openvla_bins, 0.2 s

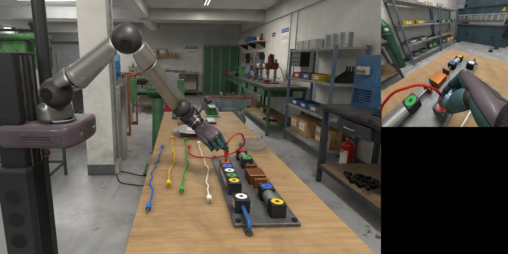R 135 85 1151, 58 74 35, 35 16 -92, 0, tips 16 36 125, 16 54 126, 6 45 64, -10 43 57, -22 42 52. Base. Camera 450, 1 -97 -22

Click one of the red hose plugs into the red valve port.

129 126 128 128 128 128 0 128 128 128 128 128 128 128 128 128 128 128 128 128 128 128 128 128 128
